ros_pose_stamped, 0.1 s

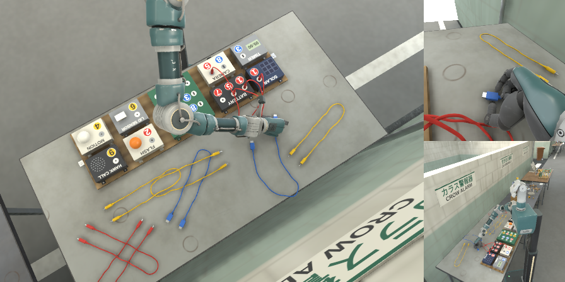R 489 -172 5, -10 48 -87, 98 19 -1, 16, tips 17 25 106, 17 69 108, 6 43 74, -10 40 66, -21 39 60. Base. Camera 412 -634 1187, -10 22 -97, 91 42 0
pose: {position: {x: 0.4889, y: -0.1717, z: 0.0050}, orientation: {x: -0.618, y: -0.744, z: -0.156, w: 0.199}}
gripper: {position: 0.0159}
thumb: {thumb_x: 0.0170, thumb_y: 0.0253, thumb_z: 0.1063}
index: {index_x: 0.0175, index_y: 0.0689, index_z: 0.1079}
middle: {middle_x: 0.0060, middle_y: 0.0434, middle_z: 0.0742}
ring: {ring_x: -0.0100, ring_y: 0.0400, ring_z: 0.0661}
little: {little_x: -0.0212, little_y: 0.0394, little_z: 0.0595}
base: {forward: 0.0000, left: 0.0000, turn_left: 0.000}

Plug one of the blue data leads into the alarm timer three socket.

pose: {position: {x: 0.4903, y: -0.1717, z: 0.0048}, orientation: {x: -0.611, y: -0.750, z: -0.154, w: 0.201}}
thumb: {thumb_x: 0.0169, thumb_y: 0.0258, thumb_z: 0.1063}
middle: {middle_x: 0.0059, middle_y: 0.0435, middle_z: 0.0736}
ring: {ring_x: -0.0101, ring_y: 0.0400, ring_z: 0.0656}
little: {little_x: -0.0212, little_y: 0.0394, little_z: 0.0592}
base: {forward: 0.0000, left: -0.0001, turn_left: 0.000}
